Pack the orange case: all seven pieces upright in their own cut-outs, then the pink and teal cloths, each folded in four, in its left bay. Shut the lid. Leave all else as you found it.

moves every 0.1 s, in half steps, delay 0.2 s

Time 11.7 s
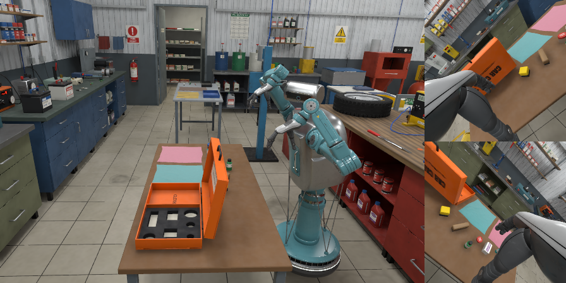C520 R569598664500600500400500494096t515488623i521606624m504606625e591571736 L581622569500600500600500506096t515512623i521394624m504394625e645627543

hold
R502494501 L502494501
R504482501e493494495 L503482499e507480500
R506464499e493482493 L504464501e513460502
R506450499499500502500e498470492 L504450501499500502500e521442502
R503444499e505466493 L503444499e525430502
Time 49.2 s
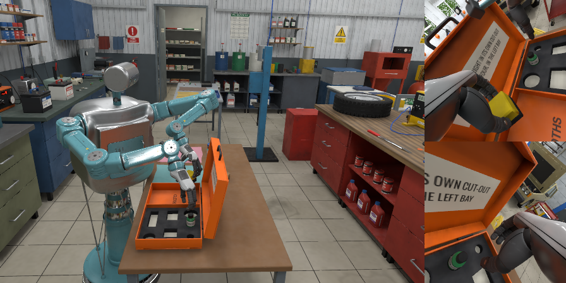C520 R478658504501600500554500416041t515519624i521574626m504574625e392622512 L477657567500600500419500559044t516485624i521426625m504426625e496584638

R495496487499502502500 L499500470499536502500
L498500472499538502500
R500500500500500500500 L496500471500538500500
L497500469500536500500
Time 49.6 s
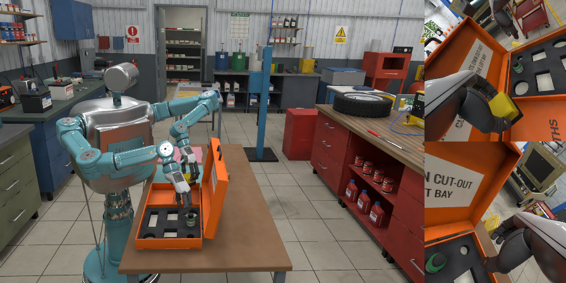C520 R475656496500600500553500415041t515519624i521574626m504574625e389620508 L476657560500600500438500579044t516485624i521426625m504426625e497586640

L496500471500534500500
L497498476497530501500
L498498482497522501500
L500500490500512500500
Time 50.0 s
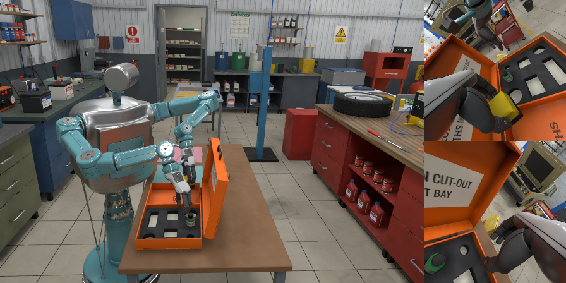C520 R475656496500600500553500415041t515519624i521574626m504574625e389620508 L475657553500600501464500593044t516485624i521426625m504426625e497586639

L499500494500506500500
hold
L500500500
hold
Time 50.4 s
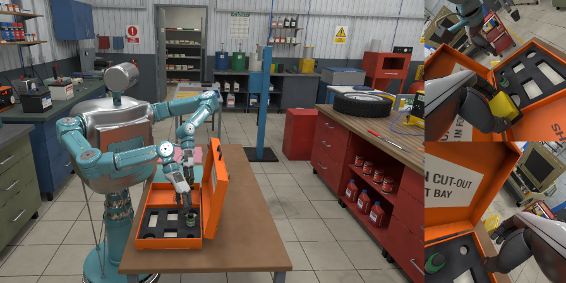C520 R475656496500600500553500415041t515519624i521574626m504574625e389620508 L475656551500600500472500596044t516485624i521426625m504426625e497586639

hold
hold
hold
L499500502
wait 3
B500497500
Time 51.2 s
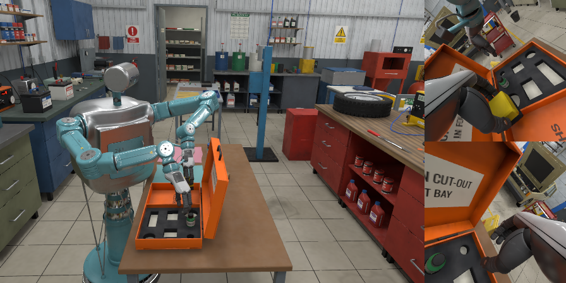C520 R475656496500600500553500415041t515519624i521574626m504574625e389620508 L475657551500600500472500596044t516485624i521426625m504426625e497586639

B502488501
B504474501
B506461501
B508452502
B510445503
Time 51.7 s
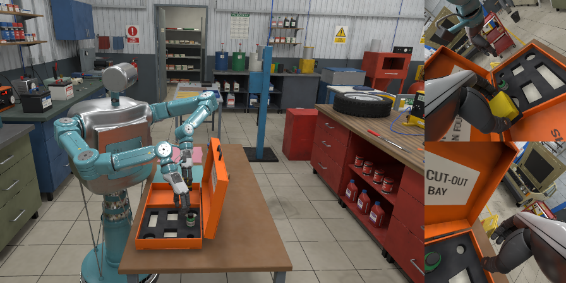C520 R471656491500600500554500416041t515519624i521574626m504574625e383620500 L471657545500600499472501596044t516485624i521426625m504426625e491586631

B510442503
B510442503
B509445502
B508451502
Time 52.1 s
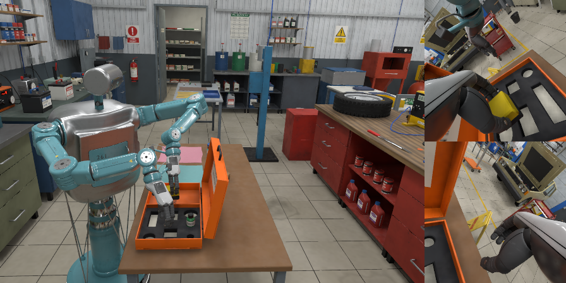C520 R459657473500600500554500416041t515519624i521574626m504574625e373620484 L459657528500600500471500596044t516485624i521426625m504426625e480586616

B507461502
B505473502
B502486501
R502500504
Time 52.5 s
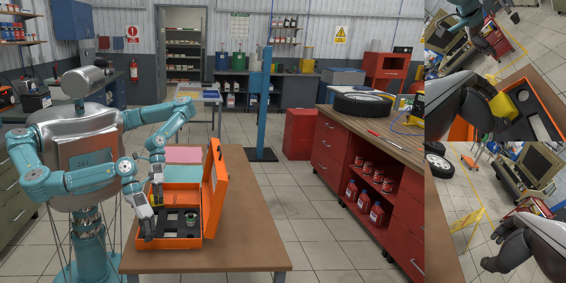C520 R447657455500600500555500416041t515519624i521574626m504574625e362620465 L447657509500600500471500596044t516485624i521426625m504426625e468586598

hold
hold
hold
hold
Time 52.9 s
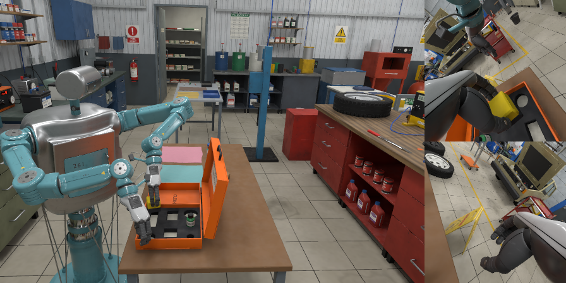C520 R446656452500600500555500416041t515519624i521574626m504574625e360620462 L445657507500600500470500596044t516485624i521426625m504426625e466586595

hold
hold
hold
L501500503 B501499500
L502500508 B502497500
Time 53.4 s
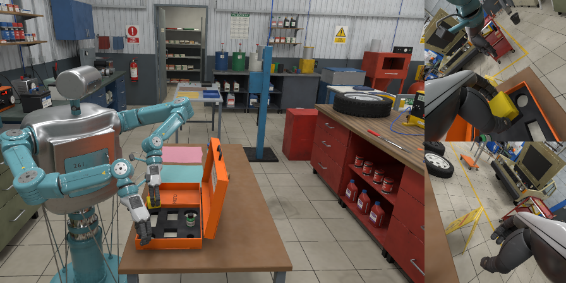C520 R446657452500600500555500416041t515519624i521574626m504574625e360620463 L445657507500600500470500596044t516485624i521426625m504426625e466586595

L502500511 B503496500
L503500514 B503494500
L502500518 B504493500
L503500521 B505492500
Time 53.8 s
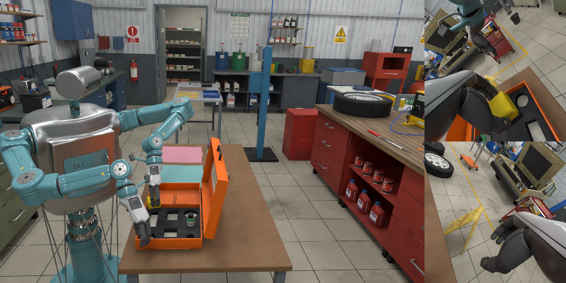C520 R446657451500600500555500416041t515519624i521574626m504574625e360620461 L446657507500600500470500596044t516485624i521426625m504426625e466586595

L504500522 B506491500
L505500525 B507489500
L505500528 B507488499
L504500529 B508488499
